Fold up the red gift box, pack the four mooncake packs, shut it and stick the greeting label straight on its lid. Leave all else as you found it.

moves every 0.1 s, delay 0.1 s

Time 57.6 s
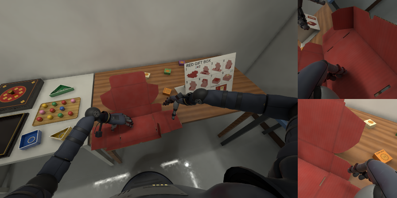C551 R529651345464589473468515594096t515488623i521606624m504607625r487607622l472604602e617576295 L458677329503600503403504476096t515513622i521394624m504393626r487393622l472396602e409627251 E491552

R496531535 Lm500498500
R481530524e472516522
R470522510500500499500
R478509492499500497500
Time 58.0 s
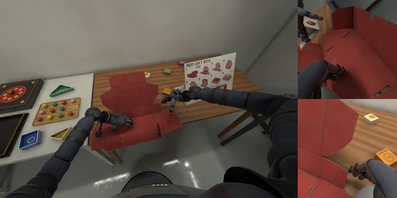C551 R527663358460586468466519592096t515488623i521606624m504607625r487607622l472604602e609581302 L458677329503600503403503476096t515513622i521394624m504393625r487393622l472396602e409627251 E491552

R493499478497499494500
R501492473496497491500
R499491472494496489500
R490492474495497487500i501498501
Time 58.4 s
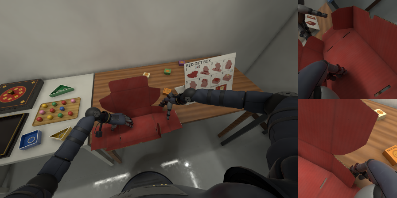C551 R523661348470588464466525591096t515488623i520607624m504607625r487607622l472604602e607580304 L457677329503600503403503476096t515513622i521394624m504393625r487393622l472396602e409627252 E491552

R482494477498498486500
R476497480501498487500 Lm500499501
R472499482503499487500i501498501
R469504486506500488500e468507520
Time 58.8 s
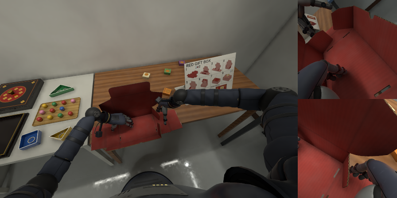C551 R517659338488592463470532590096t515488623i520606624m504607625r487607622l472604602e603579307 L458677329503600503403503476096t515513622i521394624m504393625r487393622l472396602e409627251 E491552

R468510491509500491500
R469513497512500493500i502499501
R472515501513500495500
R482515503509500498500t499508503
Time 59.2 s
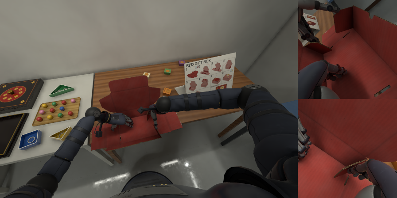C551 R504661335500597477475522594096t517480620i521603625m504607625r487607622l472604602e590583315 L458677329503600503403503476096t515513622i521394624m504393625r487393622l472396602e409627252 E491552

Rt497512504i501502499
Rt494514505i501503499
Rt493515505i501504499 Lm501499501
R502509502t491515505i500506498
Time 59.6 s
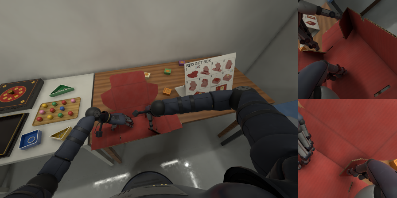C551 R501662336501598481476519595096t521481621i522602625m504607625r487607622l472604602e584586316 L458677329503600503403503476096t515513622i521394624m504393625r487393622l472396602e409627252 E491552

R495514505507499499500t489516504i500505498
R486521508512499499500t488515504 Lm501500501
R489521507511499499500t487515503i500502499
Rt487515503
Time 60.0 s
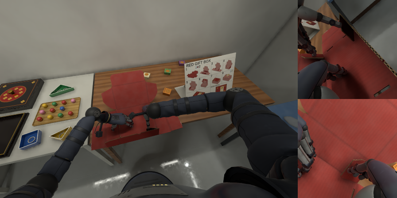C551 R496664338501599488476512596096t520485622i521605624m504607625r487607622l472604602e580589317 L458677330503600503403503476096t515513622i521394624m504393625r487393622l472396602e409627252 E491552

Rt491518504
R506515501t493520505i500504498
R507499500t493521505e505497500
R510480498t494521505i500505498e511488502
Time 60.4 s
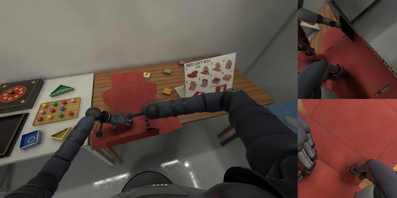C551 R495663338502599490476510597096t513485622i521604625m504607625r487607622l472604602e578590317 L458677330502600503403503476096t515513622i521394624m504393625r487393622l472396602e409627252 E491552

R518474500509497502500t495515503e525487496
R527478499513495504500t502499500e537490488
R535486499516494506500t506488498e546493480
R539492500516494506500t507486497i500501500e549494474
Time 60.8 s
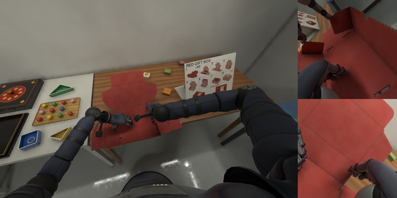C551 R504653337498600504472496596090t509501626i521607624m504607625r487607622l472604602e587585315 L458677329503600503403503476096t515513622i521394624m504393625r487393622l472396602e409627251 E491552

R540494501516494506500t505489497i500499500 Lm501501501
R540494501516494506500
R539495500516494506500
R537497500516493506500t500499500
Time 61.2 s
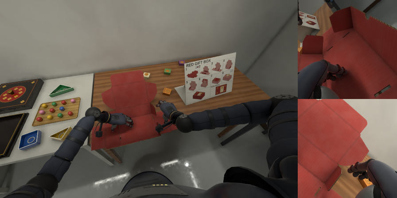C551 R520649337488595528466470589096t515489623i521606624m504607625r487607622l472604602e608582302 L458677329502600502403503476096t515513622i521394624m504393625r487393622l472396602e409627251 E491552

R531501497515493507500e531493464
R525506494515493508500 Lm500501502
R521510493514493508500
R521512492514492508500
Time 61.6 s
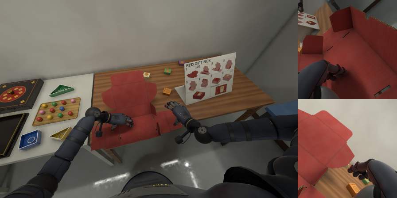C551 R532649335474585547462447575096t515488623i521606624m504607625r487607622l472604602e621580286 L458677329502600502403503476096t515513622i521394624m504393625r487393622l472396602e409627251 E491552

R521511493514492509500
R520511493514492509500
R518510492514492509500
R518511492513492509500
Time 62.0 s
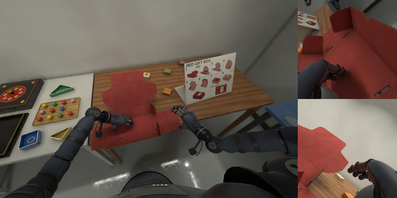C551 R540653332459569559462428557096t515488623i521606624m504607625r487607622l472604602e625581278 L458677329503600503403503476096t515513622i521394624m504394625r487393622l472396602e409627251 E491552

R514521493510494507500
R509533496507496505500
R504543497e480531510 Lm501501502
R501548499e476533510
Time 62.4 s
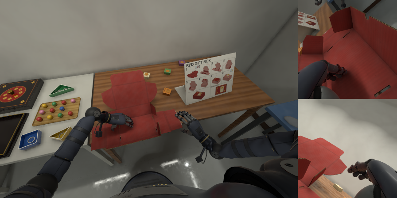C551 R546662328448556565465417543096t515488623i521606624m504607625r487607622l472604602e622589278 L458677329503600503403503476096t515513622i521394624m504394625r487393622l472396602e409627251 E491552

R497537513
R493519530
R494495528498500500500
R497475514497500501500
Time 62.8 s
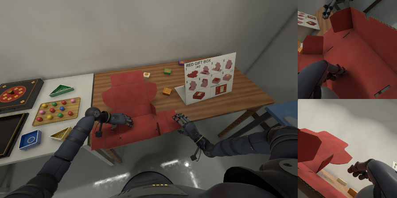C551 R544674335447555564466417543096t515488623i521606624m504607625r487607622l472604602e613599283 L458677329503600503403504476096t515513622i521394624m504394626r487393622l472396602e409627251 E491552

R500465505496500501500
R500464504494500502500
R495465505493499503500 Lm500501501
R488467504492499503500
